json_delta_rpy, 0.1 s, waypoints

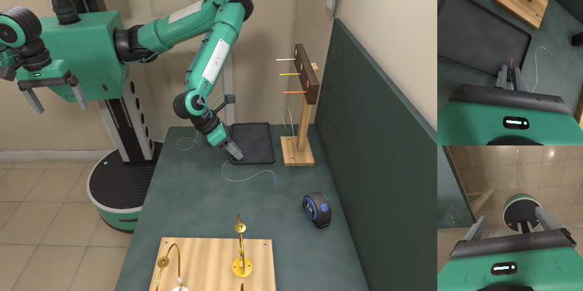R 491 100 207, 0 0 -100, 0 -100 0, 110. L 539 567 24, 10 57 -82, 97 11 20, 15. Camera 1128 528 575, -75 -2 -66, 4 100 -8

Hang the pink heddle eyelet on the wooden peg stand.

{"right": {"position": {"x": -0.5, "y": 0.5, "z": 0.2}, "rotation": {"roll": 0.1, "pitch": -0.1, "yaw": 0.0}}, "left": {"position": {"x": -0.2, "y": 1.3, "z": -1.7}, "rotation": {"roll": -0.1, "pitch": 0.1, "yaw": 0.0}}}
